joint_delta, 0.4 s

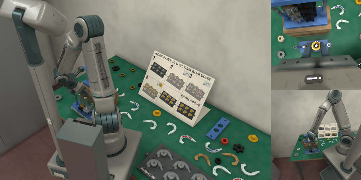R joints -28 23 37 135 -66 48 -37, 329 255 994, 45 -20 -87, -42 -91 -1, 29. Torso joints 588. Base. Camera -633 -353 1971, 72 23 -66, 30 -95 -1

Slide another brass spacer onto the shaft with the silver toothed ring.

R476567475506412496593471 B500500500
